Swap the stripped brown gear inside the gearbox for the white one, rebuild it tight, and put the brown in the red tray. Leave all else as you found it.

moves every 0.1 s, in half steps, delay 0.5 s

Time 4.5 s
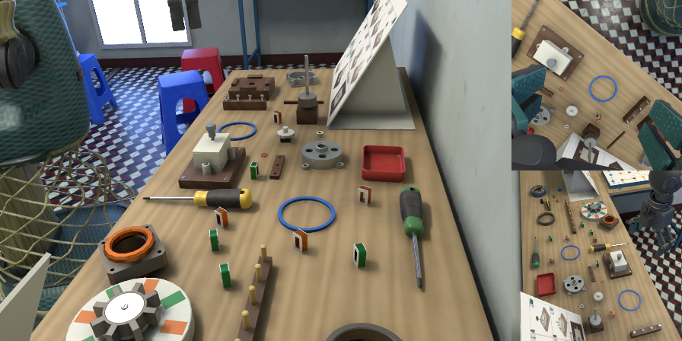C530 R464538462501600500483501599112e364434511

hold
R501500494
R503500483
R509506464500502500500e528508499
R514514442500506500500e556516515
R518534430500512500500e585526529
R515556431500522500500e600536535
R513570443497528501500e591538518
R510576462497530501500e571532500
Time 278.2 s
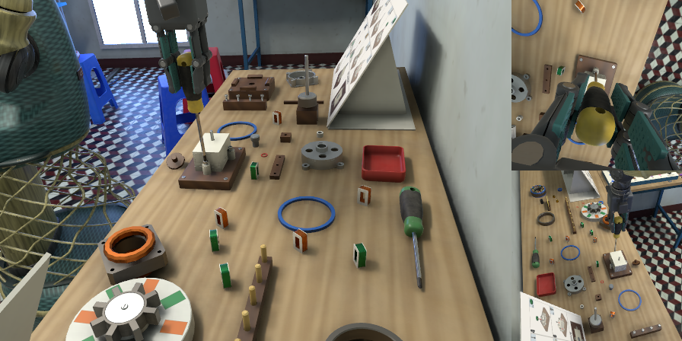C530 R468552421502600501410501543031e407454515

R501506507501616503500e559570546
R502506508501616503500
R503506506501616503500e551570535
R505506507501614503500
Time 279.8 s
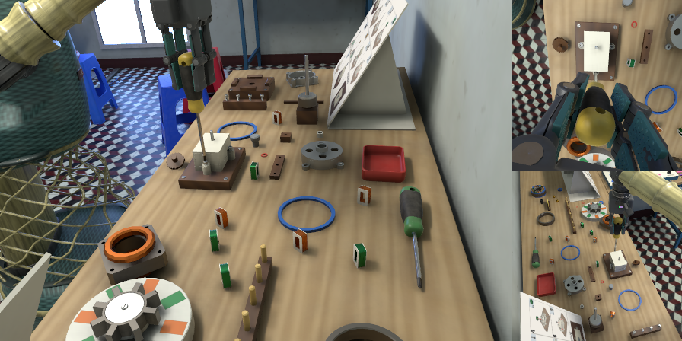C530 R470553424501600500579499439031e446503541

R499504497499546502500
R500504500500514500500
hold
hold
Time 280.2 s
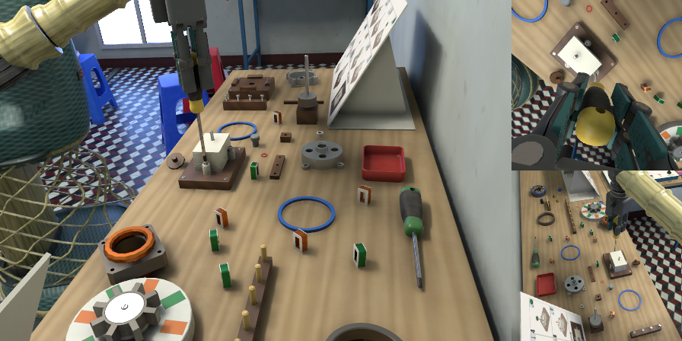C530 R471553422501600500510500400031e451513540

R500496500500494500500
R499488502500482500500e497492501
R498488503500446500500e491478504
R499492506498410499500e482462508
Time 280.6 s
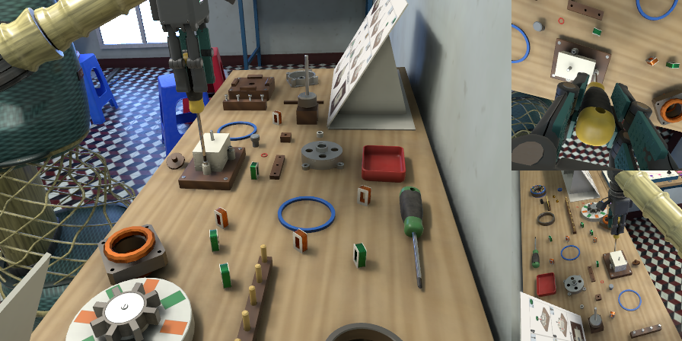C530 R471553422501600500479500402031e452516539

R497496505498394499500e477454508
R495498504500392500500
R495498504499392502500e475450504
R495498504498390499500e475454504
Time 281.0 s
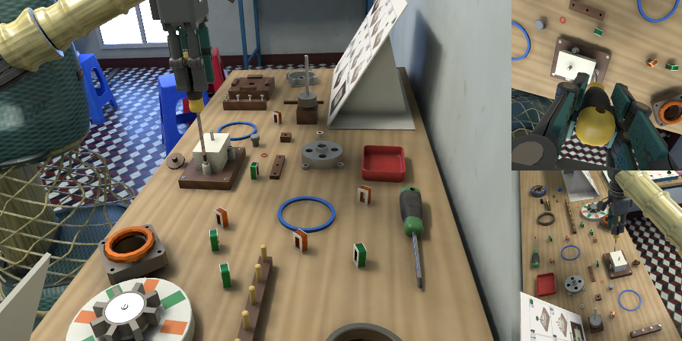C530 R471552422501600500490500401031e451514540

R495498504498390499500
R496498503500390500500e468444496
R495496502500390500500e470448492
R496498500499392502500
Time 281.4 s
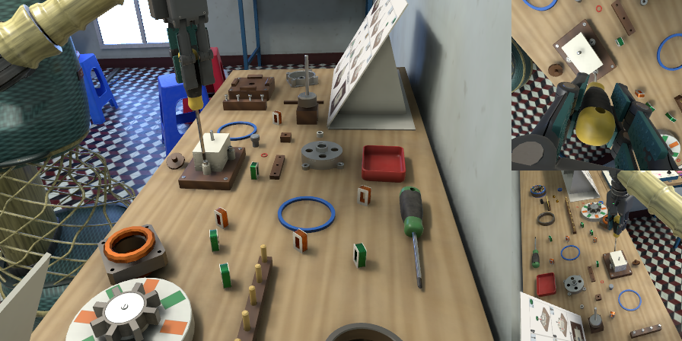C530 R470551423501600500563499422031e446503541

R494498499498392499500e464442487
R494498499498390499500
R495498497498390499500e460442478
R496498495500388500500
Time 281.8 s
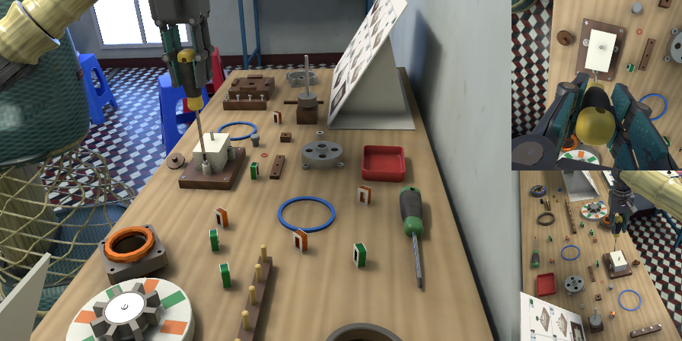C530 R469551424502600500600498493031e439492540

R496498495500386500500e454440468
R496498495500386500500
R499498497498386499500e451442461
R500498496498386499500
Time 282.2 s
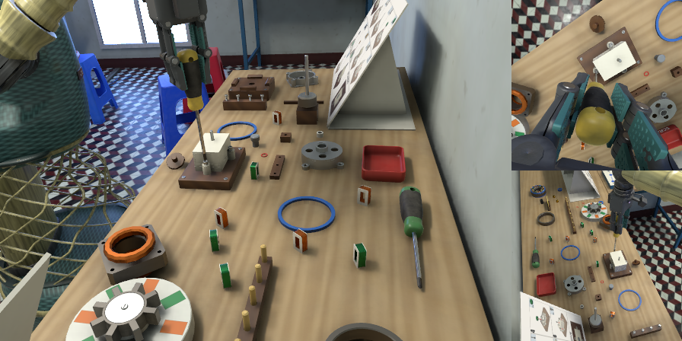C530 R468551423502600500574499568031e431479536

R502498497500386500500e445446451
R502498497500384500500e443448446
R504500497500384500500e441450442
R503498499501386498500e437452436
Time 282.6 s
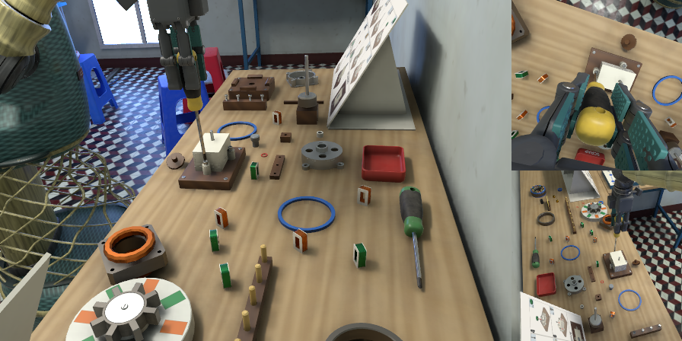C530 R468551422501600501498499600031e420466528

R503498499501408498500
R502498501500452500500
hold
R501498503500500500500
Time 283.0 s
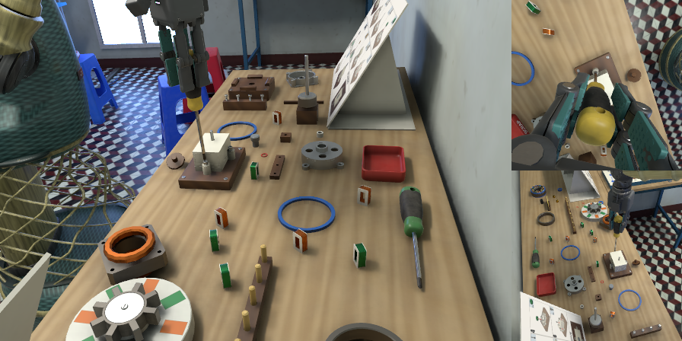C530 R468551421500600500423500563031e408454517

hold
R498504499501502498500
R502514501500508500500
R502516501500532500500e528518520
